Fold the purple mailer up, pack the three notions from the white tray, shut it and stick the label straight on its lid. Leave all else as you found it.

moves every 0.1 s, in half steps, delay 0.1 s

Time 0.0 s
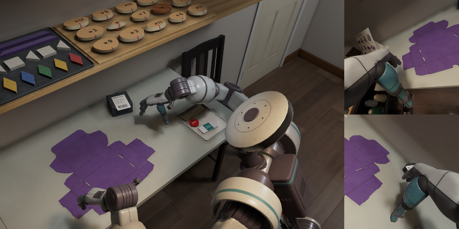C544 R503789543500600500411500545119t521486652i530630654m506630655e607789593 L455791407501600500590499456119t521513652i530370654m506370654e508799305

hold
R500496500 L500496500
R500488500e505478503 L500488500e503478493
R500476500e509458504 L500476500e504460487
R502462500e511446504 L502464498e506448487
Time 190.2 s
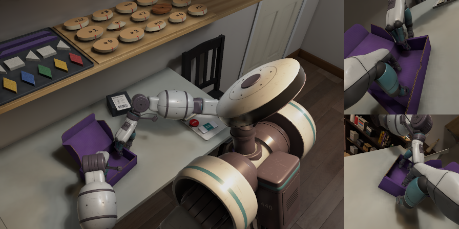C544 R468811503492599491439488421015t522533653i523582654m509555584e594766539 L448818471500600499511499401041t522483653i522399655m509446593e472793340

Rm500500503 Lt503500500i499495500
R496508502m500500503 Lt503502501i499494500
Lt504503501i499493500
Rm500500502 Lt504504501i499492500
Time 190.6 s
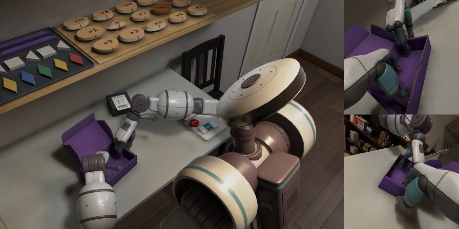C544 R468811503492599491439488421015t522533653i523583654m509555591e594766539 L447818471500600500511500401041t522484653i522398655m509446593e473793340

Rm500500502 Lt503506501i499491500
Lt502507501
Rm500500502 Lt502508500i499492499
R498500501501500497500 L501532497t502509500
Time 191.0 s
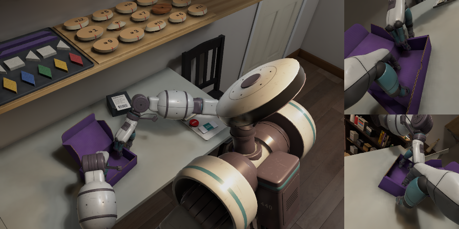C544 R468811503492599491439488421015t522533653i523583654m509554592e594766539 L447818471500600499511499401045t523485653i521393655m509446593e472793340

R498484501504500496500 L501514497t502510500
R500462500510502493500 L501488497t502511500
R505440502512504489500e486456525 L504452498t501509500i500500501
R519434511512512489500 L503418496t498501500i500503501
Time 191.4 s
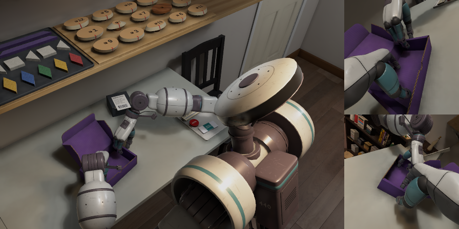C544 R468805504496600496438494421015t522533653i523583654m509554593e593764541 L447816471500600499512499401057t525494653i521388654m509446593e472793340

R541454533508532494500 L501410493t497497500i501505501
R559478551501550497500 L492420479502492495500t498495500i501504500
R563488558498554501500 L477448451505474484500t499497500
R557490550498548501500 L464472424511456477500t499498500e536506433
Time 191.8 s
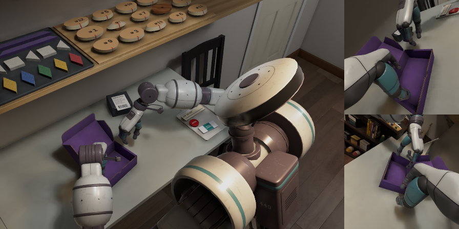C544 R477796512500600501420500440015t522533653i523583654m509554593e602757546 L446798468502600502516502401052t522492653i521393655m509446593e467789341

R543492537500538500500 L458488407511448472500e553512419
R528496524500526500500 L457492405511450472500e555510423
R513500512 L458494412510452475500
L463496422509456478500
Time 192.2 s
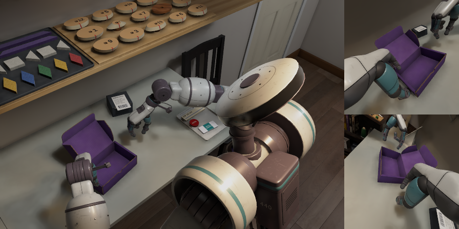C544 R485793519499600500408500462015t522533653i523583654m509554593e618755548 L438794450519597514550503413051t521491653i521393655m509446593e475790326

L470496441507466483500
L482500460504478489500
L493502481500490496500
hold
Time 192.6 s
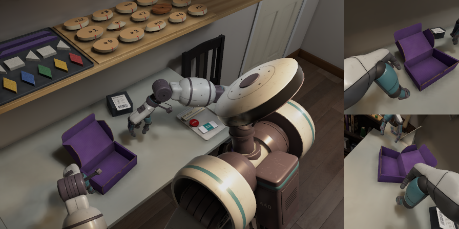C544 R485794519500600500408500461015t522533653i523583654m509554593e618755548 L433793439525594524568501427051t521491653i521393655m509446593e484792316

hold
hold
hold
L499502498
R504498498
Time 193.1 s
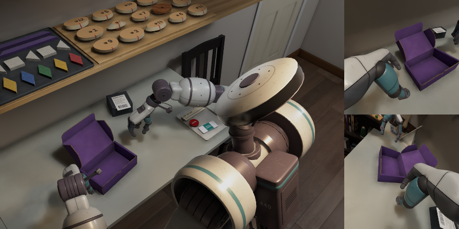C544 R485794519500600500408500461015t522533653i523583654m509554593e618755548 L433793439525594523568500427051t521491653i521393655m509446593e484792316

hold
hold
hold
hold
Lt500503501i501495501m499500508
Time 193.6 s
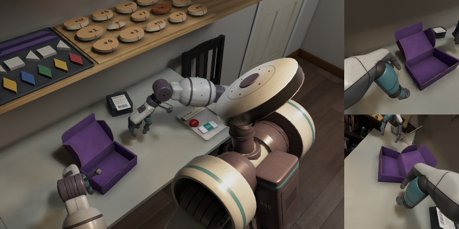C544 R486793519500600500408500461015t522533653i523583654m509554593e618754548 L433793439525594523568500427051t521491653i521393655m509446593e484792316

L500502500t500511501i504489501m498490533
Lt500518500i507481500m497457555
Lt500518498i507483498m498429549
Lt500512498m499437526
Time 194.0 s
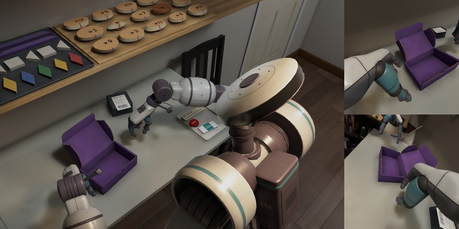C544 R486794519500600500408500461015t522533653i523583654m509554593e618754548 L433793439525594523568500427085t521505654i527377655m506423641e484792316

hold
Lm500487500
hold
Ri499501501
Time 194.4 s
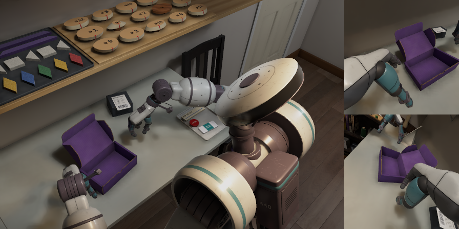C544 R486794519500600500408500461015t522533653i523583654m509554593e618755548 L433793439525594523568500427119t521513652i530370653m506371655e484792316

Rt500493502i500509502m499500507
Rt499478503i501521503m498509531
Rt500465501i504535500m497540554
Rt501465498i505532498m497567550
Rt501473496i506524496m499559527
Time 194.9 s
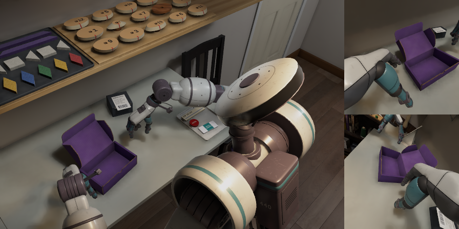C544 R486794519500600500408500461051t521513656i524606658m507564627e618755548 L433793439525594523568500427119t521514652i530370653m506370655e484792316

Rm501535507
Rm501517500
hold
hold
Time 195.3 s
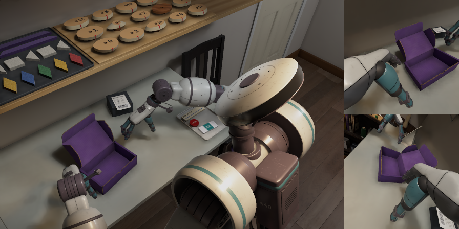C544 R486794519500600500408500461119t522487652i530629654m506625655e618755548 L433793439525594523568500427119t521514652i530370653m506370655e484792316

hold
hold
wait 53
R511502504500506500500t500502501i500498501m500498500 L500500500501498497500t500497501i500503501m500503500
R525502510500512500500t500503501m500499500 L501502502t500495501i500505501m500501499
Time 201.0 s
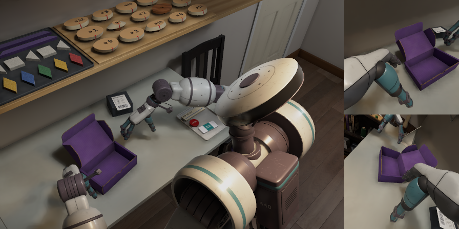C544 R486794519500600500408500462119t522486652i530629654m506630654e618755548 L433793439525594523568500427119t521513652i530370654m506370655e484792316

R548504520500520500500t500506502i500496501m500498500 L503502501501498497500t500495501i500505501m500504500
R566506529500526500500t500502500m500497500 L504500503502496499500t500495501i500505500m500505500
R583510536500534500500t499504500i500495500m500495500 L504500503501496497500t500496500i500504500m500505500
R593510538500538500500t499505500i500496500m500494500e613464492 L504502503501496497500t500495500i500504500m500505500
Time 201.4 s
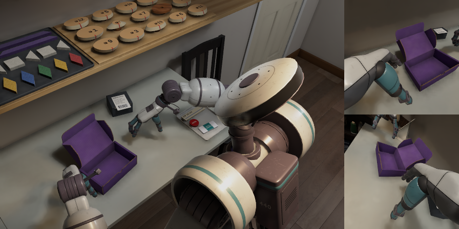C544 R497795523500600500403500477114t522491653i530625655m506627654e630753548 L434793440526593525570500428111t521507653i530378655m506375655e485793316

R596510539500538500500t500506500i500496500m500495500e614454490 L501502502501496497500t500496500i500504500m500505500
R596512539500538500500t500506500i500496500m500495500 L504504503503496496500t500495500i500505500m500505500
R595512542500540500500t500505500i500496500m500495500 L504504503503496496500t500495500i500504500m500505500
R595512542500540500500t500506500i500496500m500495500 L504504503503496496500t500495500i500504500m500505500
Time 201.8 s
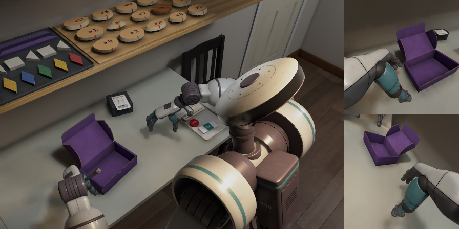C544 R517797532500600500400500506101t522498653i530618655m506621654e653744545 L434794440528592527572499430099t521501653i529384655m506381654e487794317

R595510542500540500500t500506500i500496500m500495500 L503502505501494497500t500496500i500504500m500505500
R596512539500538500500t500506500i500496500m500495500 L503502505501494497500t500496500i500505500m500505500
R596512539500538500500t500505500i500496500m500495500 L504502504503494496500t500496500i500505500m500505500
R597512541499540498500t500505500i500495500m500495500 L504504503502496495500t500496500i500505500m500505500
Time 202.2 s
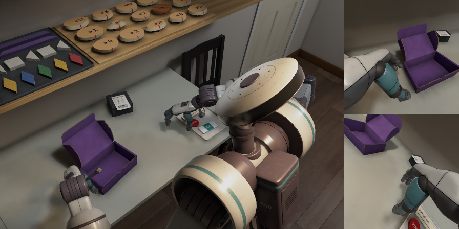C544 R537799540499600500406499534088t522505653i530613655m506614654e674730541 L435794441529591530575498433088t521496653i529389655m506387654e489795318

R597510541499540498500t500505500m500495500 L502504504502496495500t500496500i500505500m500505500
R595510542500540500500t500505500i500495500m500495500 L502502504503494496500t500496500i500505500m500505500
R594512540500538500500t500504500m500495500 L504502504503494496500t500496500i500505500m500505500
R594512540499538498500t500504500i500496500m500495500 L504502504503494496500t500496500i500505500m500505500
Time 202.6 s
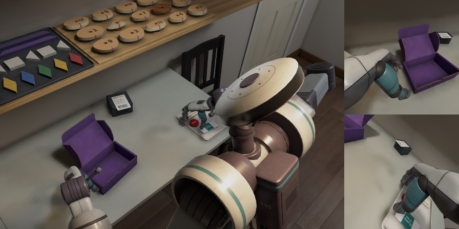C544 R557801549499600500420499560077t522511653i530608655m506608654e686710536 L436795442531589533577497436077t521491653i529395655m506394654e491797319

R588510536499536498500t500504500i500496500m500495500 L502504504503494496500t500496500i500505500m500505500
R576508531502532499500i500496500m500495500 L502504504503494496500t500495500i501505500m500505500
R554506522502524499500t500502500i500496500e512464487 L503502505502496495500t500496500i501505500m500505500
R534504514499514498500i500499500m500499500e507480492 L504502504502496495500t500495500i500505500m500505500
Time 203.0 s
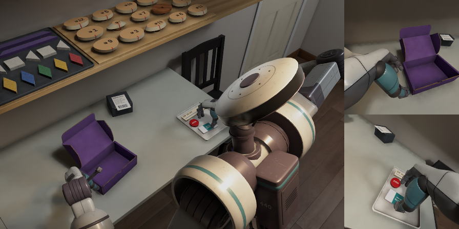C544 R575803556499600501437499577067t522515653i530603655m506602654e691691533 L436795443532588536580496440065t521486653i530401655m506400654e493798320

R515502508499506498500t500506500i500497500m500499500 L504504504503494496500t500496500i500505500m500505500
Rt500501500i500498500 L502502504503494496500t500495500i500505500m500505500
Rt500503500i500497500m500498500 L504506503502494495500t500493500i500505500m500505500
Rt500498500i500499500m500499500 L504504503503494496500t500495500i500505500m500505500
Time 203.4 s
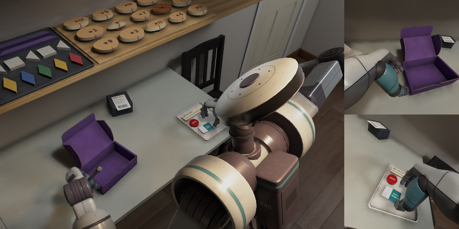C544 R578804557500600500440500580062t522518653i529600655m506601654e692688532 L437796444533586538582494443054t521481653i530407655m506406654e495800322

Rt500498500 L504504504503494496500t500493500i500505500m500505500
R500500500i500501500 L504502504503496496500i500505500m500505500
L504502504503496496500t500496500i500505500m500505500
L504504503503494496500t500496500i500505500m500505500
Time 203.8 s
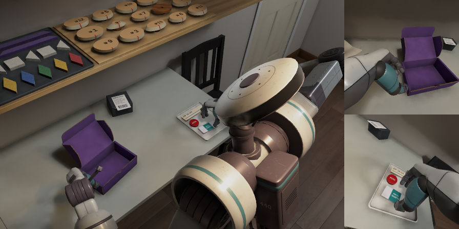C544 R578804557500600500440500580063t522516653i529600655m506600654e692688532 L438796445534584541584493445040t521474653i530414655m506412654e497801323

L502504504502494495500t500496500i500504500m500505500
L503502505502494495500t500495500
L504502504503494496500t500495500
L504504504503494496500t500498500i500502500
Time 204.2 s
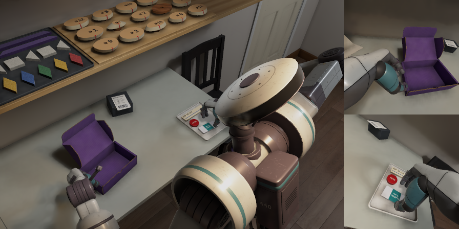C544 R578804557500600500440500580063t521516653i529600655m506600654e692688532 L439797446535582544586491449031t522469653i530418655m506418654e499803324

L504504503503496496500t500495499i500504499m500502499
L504506503503496496500t500499500i500501500m499500500
L506512508503496496500t500499500i500498500
L509520513503496496500
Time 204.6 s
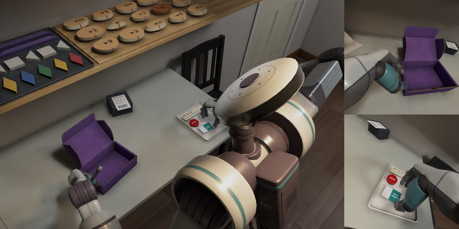C544 R578804557500600500440500580063t521516653i529600655m506600654e692688532 L440798447536581547587489452026t522465653i530421654m506419654e502804325

L509526513
L506528508m501500500
L504528503
L501528502
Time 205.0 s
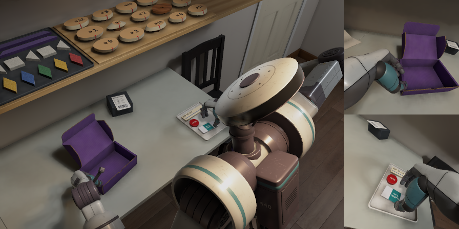C544 R578804557500600500440500580063t521516653i529600655m506600654e692688532 L441803449536580548588489453028t523466653i530418654m506418654e506806326

L501528502t497499500e517508503
L502528504
Lt495499500
Lt494499500
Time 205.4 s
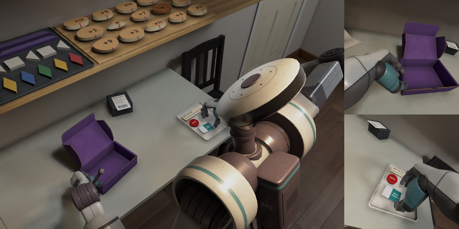C544 R578804557500600500440500580063t521516653i529600655m506600654e692689532 L441803449536579549587489453027t525466653i531419654m506418654e507806326

Lt493499500i498500501
hold
R496498504 Lt492499500
R494498505 Lt492499499
R493498504 Lt491498499i498499500
hold
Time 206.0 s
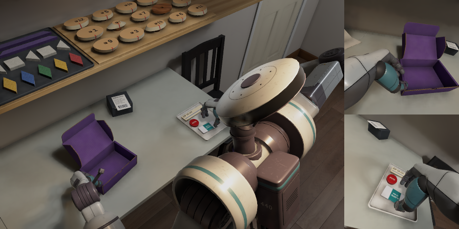C544 R578804557500600500440500580063t521516653i529600655m506600654e692689532 L441803449536579549588490453027t524466654i530419655m506418654e507806327

Lt490498499
Lt490498499
R496504502 Li499499500
R496522502
R496540502 Lt489497499
